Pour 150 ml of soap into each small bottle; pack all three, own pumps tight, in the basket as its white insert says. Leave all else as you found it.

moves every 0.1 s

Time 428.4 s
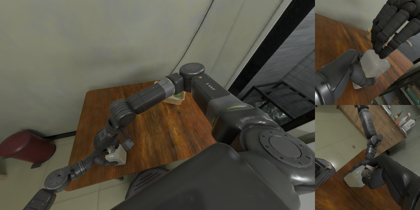C551 R450619286500600500408500460024t515527624i521567626m504566625r488559622l472561609e536563341 L450642286591542504504500400060t515492625i521417626m504417625r488418622l473419609e394606186 E472550

R502500500501546500500t500503500i500493499m500495499
R501500500500550500500t500502500i500494499m500496499
R501500500501553500500t500502499i500495499
R501500500501554500500m501498499
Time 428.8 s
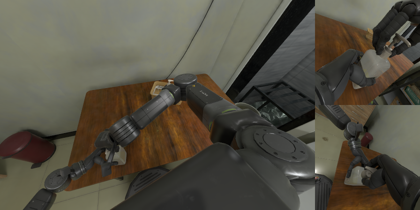C551 R450619286500600500404500527026t514525624i521566626m504565626r488559622l472561609e532573337 L450642286591542504504501400060t515493625i521417626m504417625r488418622l473419609e394606186 E472550

R501500499501552499500t501502499
R501500499500541499500t501501500i500498500m500499500e462519480
R501500500501522499500t500500501i500501500m499500500
Rt500499500m499500500r500501500l500501500
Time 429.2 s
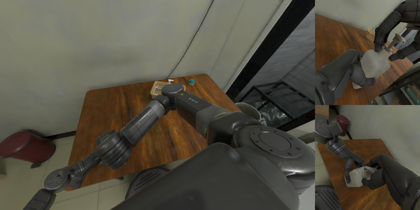C551 R450619286500600500426500567028t514524624i522567626m504566626r488559622l472561609e519581331 L450641286591542504504501400060t515493625i521417626m504417625r488418622l473419609e394605186 E472550

Rt500498500i500501500m500501500r500502500l500502500
Rt500497500i500502500m500502500r500503500l500503500
Rt500497500i500502500m500503500r500504500l500504500
Rt501493500i499509499m500509499r500512500l500511500
